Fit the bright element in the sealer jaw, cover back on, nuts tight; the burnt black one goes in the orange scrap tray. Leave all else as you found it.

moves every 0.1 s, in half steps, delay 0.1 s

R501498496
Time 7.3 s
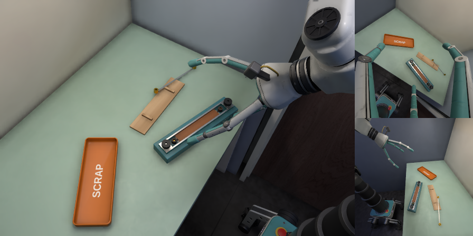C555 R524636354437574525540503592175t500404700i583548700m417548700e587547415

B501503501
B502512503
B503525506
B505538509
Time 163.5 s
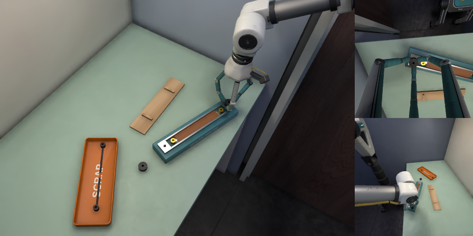C555 R553708414500600500406500467021t500483698i515509699m486508699e630592402

R501500497
hold
hold
hold
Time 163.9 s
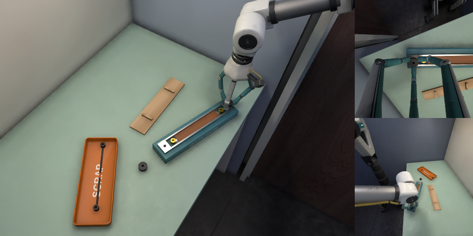C555 R553709414500600500401500487021t500483698i515509699m486508699e630592402

R501498497t500510497i484492494m515490494
R501496497t500503499i495497498m505497498
R501496497500498500500t500499500i501500500m499500500
R501494497500496500500t500499500i501501500m499501500
R499494498500494500500t500498500i501501500m499501500
R499496498500486500500t500498500i502501500m498501500
R499496498500448500500t500495500i505502500m495502500
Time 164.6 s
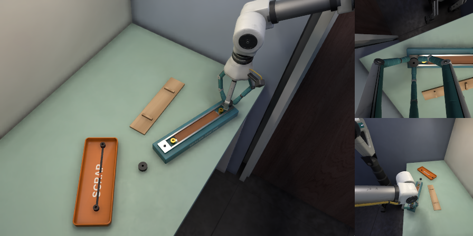C555 R553708414500600500401500486026t500481699i517510699m484510699e630592402

R501496497500402500500
R501496497500368500500t500497501e499494503
R501498497500350500500
R499498496500342500500m499501500
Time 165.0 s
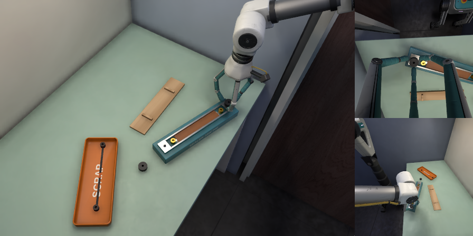C555 R553708414500600500415500448036t500476699i521512699m479512699e630592402

R499498496500340500500
R501496497501338502500
R501496497501338502500t500499500
R501496497501338502500
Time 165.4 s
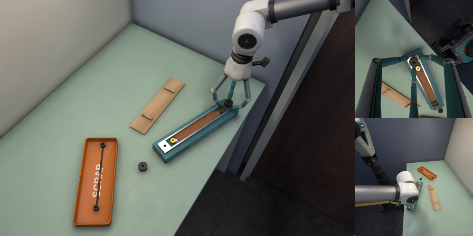C555 R553708414500600500483500401037t500475700i522512699m478513700e630591402

R501498496500340500500e498500501
R501498496502340499500
R501498497502340499500
R501496497500338500500
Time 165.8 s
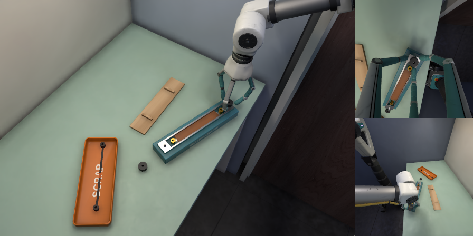C555 R553708414500600500564500423038t500474700i522512699m478513700e630592402

R501496497500338500500e496498501
R499496498500338500500
R499498496501338502500
R501498497500338500500
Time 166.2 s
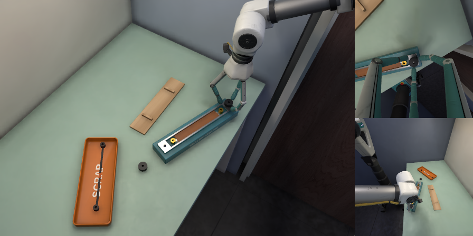C555 R553708414500600500600500499038t500474700i522512699m478513700e630591402

R501498497500338500500
R501498497500340500500
R501496497500340500500e499494503
R501496497500340500500
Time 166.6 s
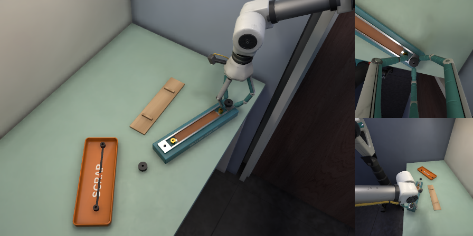C555 R553708414500600500565500576038t500474700i522512699m478513700e630592402

R499496496500338500500
R501498496500338500500
R501498496500340500500
R501498497500354500500
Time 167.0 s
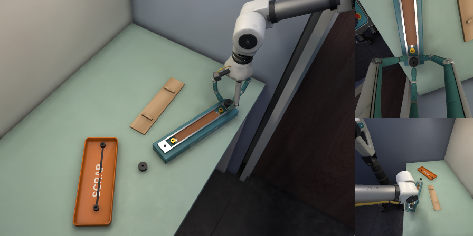C555 R553708414500600500484500599038t500474700i522512699m478513700e630591402

R501496497500372500500
R501496497500412500500
R501496497500450500500
hold
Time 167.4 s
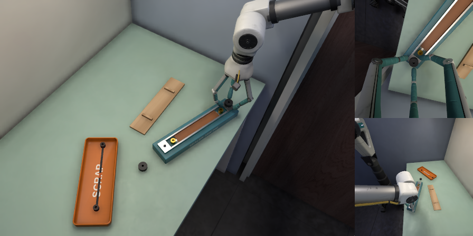C555 R553708414500600500423500564038t500474700i522512699m478513700e630591402

hold
hold
hold
Rt500503500i498499500m502499500
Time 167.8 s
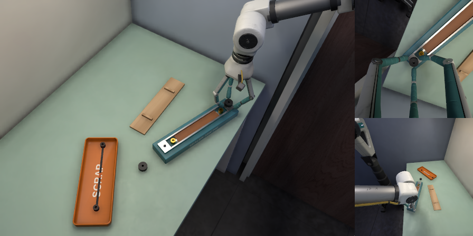C555 R553708414500600500418500557038t500474700i522512699m478513700e630591402

R499498496500502500500t500505500i496498500m504497500
R499500496500506500500t500505500
R499500498500508500500t500505500i496498500m504497500
R501498497500512500500t500505500i496498500m504498500
R501498497500522500500t500505500i496498500m504498500
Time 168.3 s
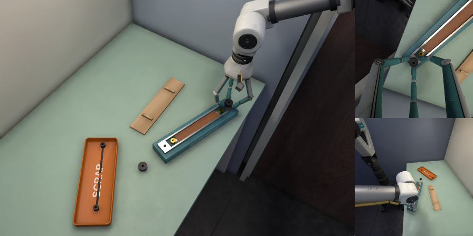C555 R553708414500600500419500559028t500480700i517510699m482510699e630592402

R501498497500560500500t500500499i500500501m505498500e496498501
R501498497500602500500t500505498i495497498m505497498
R499498498500634500500t500511496i486493495m512492495
R501498496500650500500t500513496i484491494m513490494
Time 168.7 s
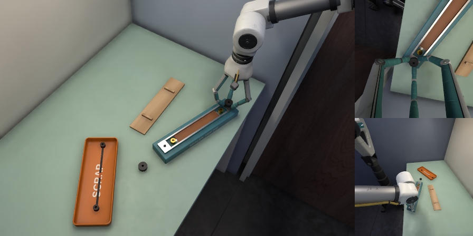C555 R553708414500600500437500578024t500481699i516509700m486510700e630591402

R501496496502658499500
R501496496500660500500i487492495m512489495e499496503
R501496496500660500500t500514496i485490494m514488494
R499496496500660500500t500515496i483489493m516486493
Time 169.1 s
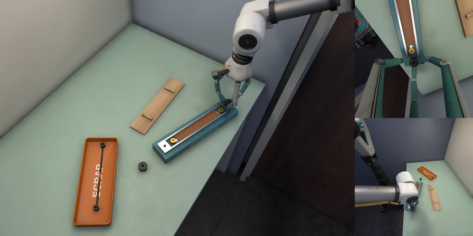C555 R553709414500600500514500599022t500483699i514509699m486510699e630591402

R499496496500662500500t500517495i481488492m518485492
R499496496500662500500t500515496i483489493m516486493
R499496498500662500500t500516495i481487492m518484492
R499496498500662500500
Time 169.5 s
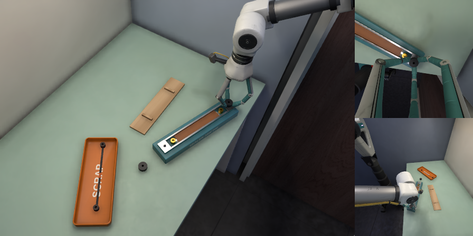C555 R553709414500600500584500554021t500483699i514510699m486510699e630591402

R499496498502662499500m518484491e498500501
R499496496502660499500
R499496496500660500500
R499496496500660500500
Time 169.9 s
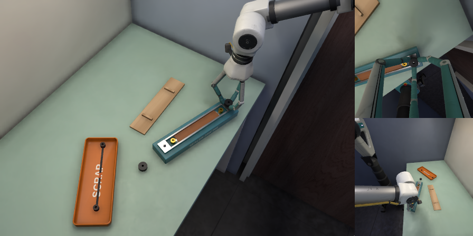C555 R553709414500600500595500470021t500483699i514509699m486509699e630591402

R501496497500662500500
R501496497500662500500e496500501
R501496497500662500500
R499496498500660500500i481486492m517483492
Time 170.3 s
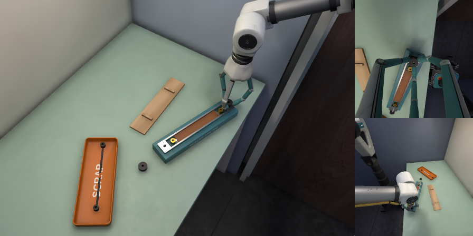C555 R553709414500600500539500408021t500483699i514509699m486509699e630592402

R501498497500660500500
R501498497500662500500
R501496497500662500500
R501496497500660500500e499496503
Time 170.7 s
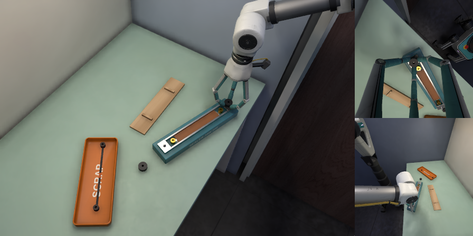C555 R552709414500600500456500410021t500483699i514509699m486509699e630592402

R501498497500646500500
R501496497500626500500
R501496497500588500500t500514496i485488493m514485493
Rt500511497i488490495m511487495
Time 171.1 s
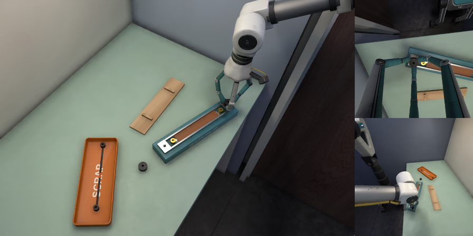C555 R552709414500600500405500470021t500483699i514509699m486509699e630591402

Rt500512496i487490494m512486494
Rt500514495i485488493m514485493
Rt500516495i483487492m516484492
Rt500517494i482486491m517483491
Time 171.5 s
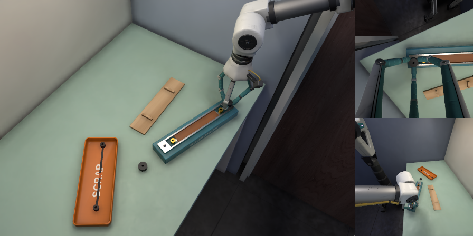C555 R552709414500600500400500491021t500483699i514509699m486508699e630591402

Rt500513496i486489494m513487494
Rt500504499i495496499m504496499
Rt500499500i501500500m499500500
R501496497500498500500t500499500i501501500m499501500
R501496497t500498500i501501500m498500500
R501496497500496500500t500498500i502501500m498500500
R501496497500486500500t500494500i505502500m495502500
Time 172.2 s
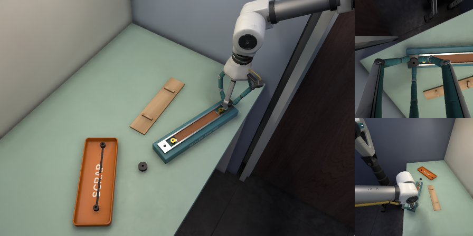C555 R553709414500600500400500490026t500480699i516511700m483510700e630591402

R501496496500446500500t500495500i506502500
R501496496500402500500i504501500m496502500
R501496496500366500500
R501498497500348500500
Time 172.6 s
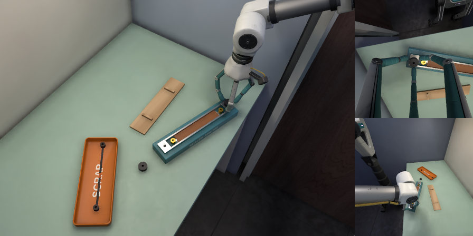C555 R553708414500600500408500460037t500475699i522513700m479512700e630592402

R501498497500342500500e496498501
R499498498500338500500
R499496496500338500500
R499496496500338500500
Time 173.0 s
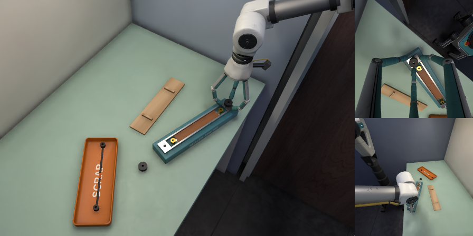C555 R553708414500600500469500405038t500475699i522512700m478512700e630591402

R501496497501338502500
R501498497501338502500
R501498497501338502500e498500501
R499496498500338500500
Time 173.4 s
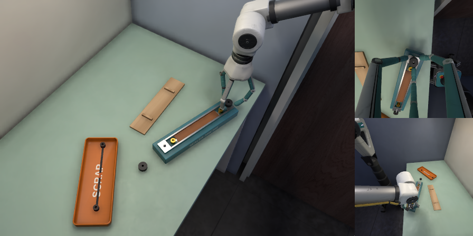C555 R553708414500600500553500415038t500475699i522512700m478512700e630592402

R499496498502338499500
R501496496500338500500
R503498495500338500500
R501498497500338500500e501496502
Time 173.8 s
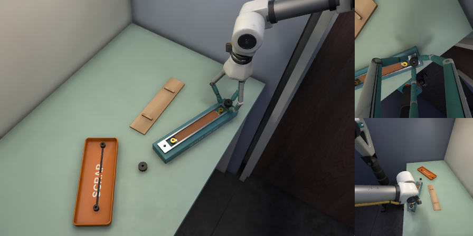C555 R553708414500600500599500486038t500475699i522512700m478512700e629592402

R501498497501336502500
R499496498501336502500
R501496497500338500500
R501496497500338500500
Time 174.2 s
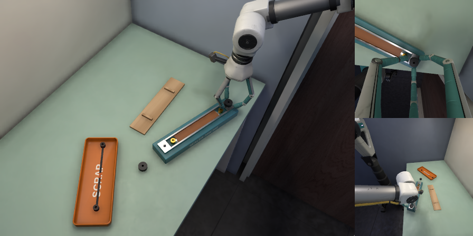C555 R553708414500600500574500567038t500475699i522512700m478512700e630591402

R501498496500338500500
R501498496500338500500e496498501
R501498497500338500500
R499496498500340500500
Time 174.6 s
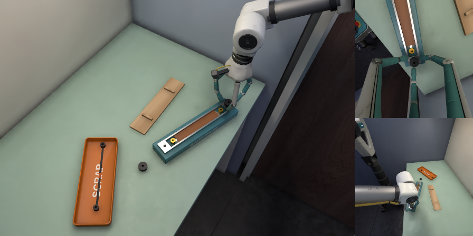C555 R553709414500600500496500600038t500475699i522512700m478512700e630592402

R501498497500352500500
R501498497500372500500
R501496497500410500500
hold
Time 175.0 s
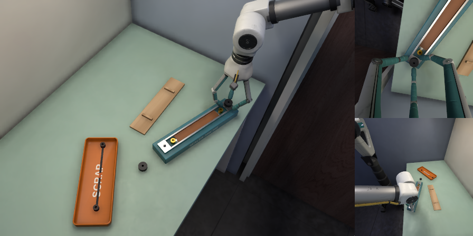C555 R553709414500600500427500569038t500475699i522512700m478512700e630591402

hold
hold
hold
hold
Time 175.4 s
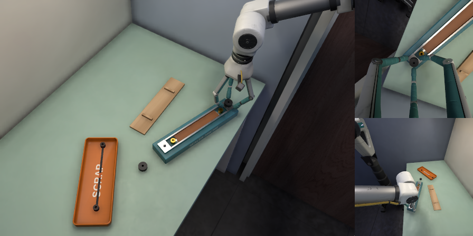C555 R553708414500600500418500557038t500475699i522512700m478512700e630591402

Rt500502500i497498500m503499500
R499498498500502500500t500505500i495497500m505497500
R499500498500506500500
R499500498500508500500t500505500i495497500m505497500
R501498497500512500500t500505500i495497500m505497500
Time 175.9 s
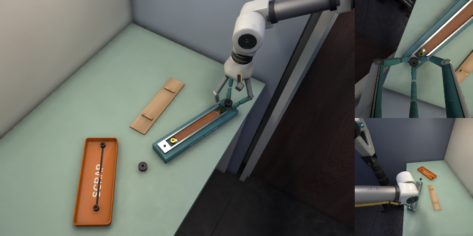C555 R552709414500600500419500558028t500480699i517510700m483510700e630591402

R501498497500522500500t500505500i499500500m505497500
R501498497500560500500t500503499i495497498m505497498
R501498496502602499500t500509497i486493495m512492495e499494503
R501498496502634499500t500511495i482491493m515490493
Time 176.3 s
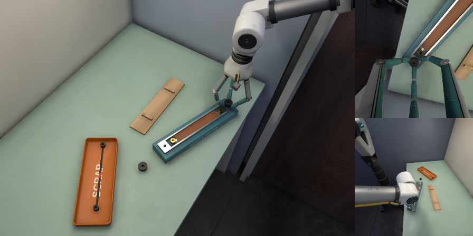C555 R553709414500600500431500572024t500482700i517509700m485509700e630592402

R501496496500650500500t500511496i483492494m513490494
R501496496500658500500i485491494m514490494
R501496497500660500500i484490494
R499496496500660500500t500512496i482489493m517488493
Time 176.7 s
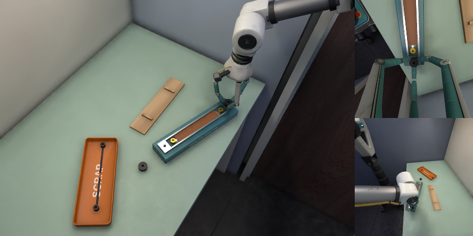C555 R553709414500600500503500600022t500483699i515509699m486509699e629591402

R499496496500660500500t500514496i480488492m518487492e498500501
R499496496500662500500t500515495i479488491m520486491
R499496496500662500500m519486491
R499496496502662499500
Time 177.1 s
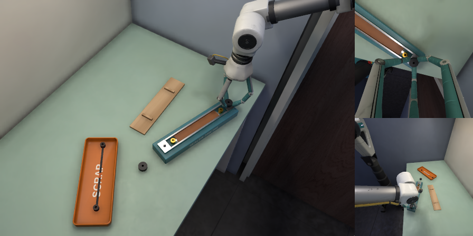C555 R553709414500600500578500562021t500483698i515509699m486509699e629591402

R499496498502660499500
R499496498502660499500e501496502
R499496498500660500500
R499496498500662500500
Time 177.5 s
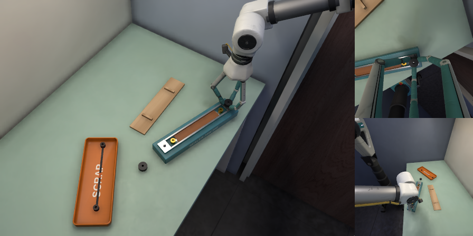C555 R553709414500600500598500481021t500483698i515509699m486509699e629592402

R501496497500662500500
R501496497500662500500
R501496497502662499500
R501496497502662499500e500500500
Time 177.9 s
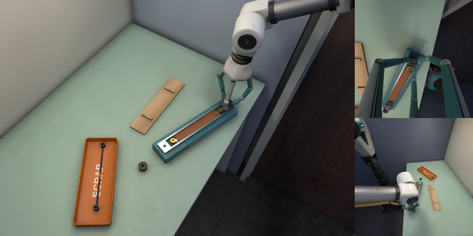C555 R552709414500600500549500413021t500483698i515509699m486509699e629592402

R501496497500660500500
R501496497500660500500
R501496497500660500500
R501496497500662500500t500513496i482489493m517486493e496500501
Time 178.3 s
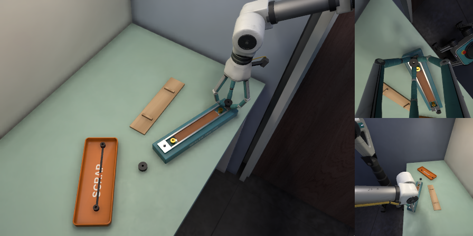C555 R552709414500600500465500406021t500483698i515509699m486509699e630592402

R501496497500660500500t500515495i480488491m519485491
R501496497500648500500
R501496497500628500500
R501496497500588500500t500512496i483489493m516487493
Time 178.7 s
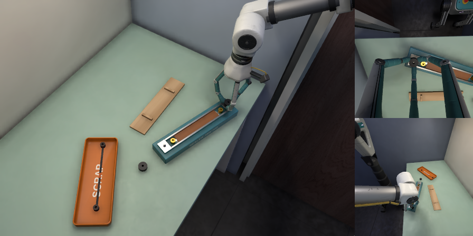C555 R552709414500600500407500463021t500483698i515509699m486509699e629592402

Rt500510498i486491495m512488495
hold
Rt500510497
Rt500512496i484490494m515488493
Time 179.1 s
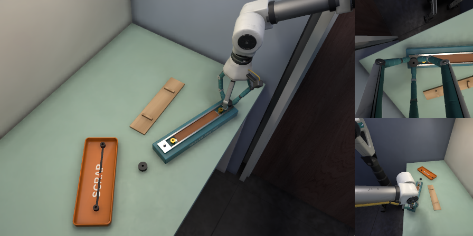C555 R552709414500600500400500491022t500482699i515508699m485508699e630592402

Rt500514495i482489493m517487492
Rt500511496i485491494m514489494
Rt500503499i495497498m505496498
Rt500499500i501500500m499500500
R503494497500498500500t500498500i501501500m499500500
Rt500498500i501501500m498500500
R501494496500496500500t500497500i502501500m498500500
R501496496500486500500t500495501i505502500m494503500
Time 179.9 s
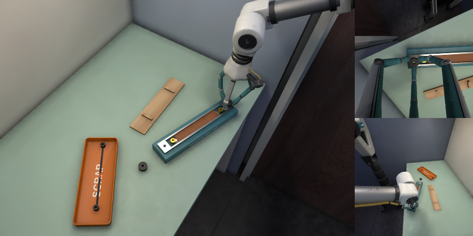C555 R553709414500600500400500490027t500480699i517510700m484510700e630592402

R499496496500446500500
R499498498502402499500
R499498498502366499500t500499500e497494503
R501498497500348500500
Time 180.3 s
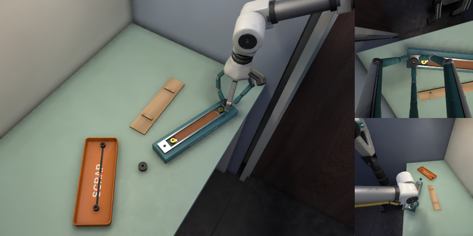C555 R552709414500600500405500468037t500476700i521512700m478513700e630592402

R501496496500342500500
R501496496500340500500
R501496497500338500500
R501496497500338500500
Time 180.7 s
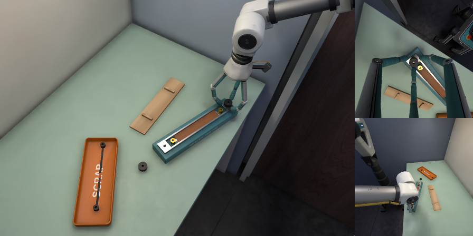C555 R552709414500600500459500409038t500475700i522512700m478513700e629591402

R501498497500338500500
R499498498500338500500e496498501
R501498497500338500500
R499496496501336502500
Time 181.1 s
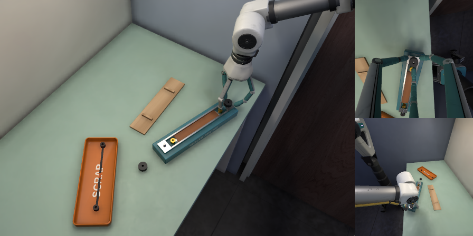C555 R553709414500600500543500410038t500475700i522512700m478513700e630592402

R501498496501338502500
R501498496501338502500
R501496497500338500500e496500501
R499496498500338500500
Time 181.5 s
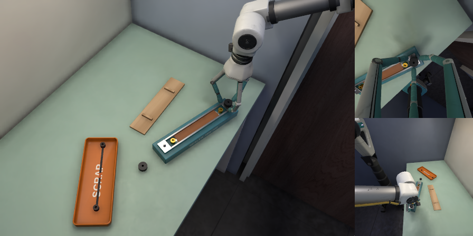C555 R553709414500600500597500475038t500475700i522512700m478513700e630592402

R501496497500336500500
R501496497500338500500
R501498497500338500500e501496502
R501496497501338502500
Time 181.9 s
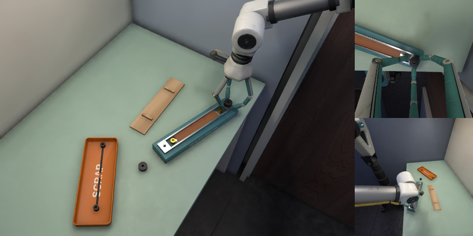C555 R553709414500600500581500559038t500475700i522512700m478513700e629592402

R499496496501338502500
R501496496500338500500
R501498497500338500500
R501498497500340500500e496500501
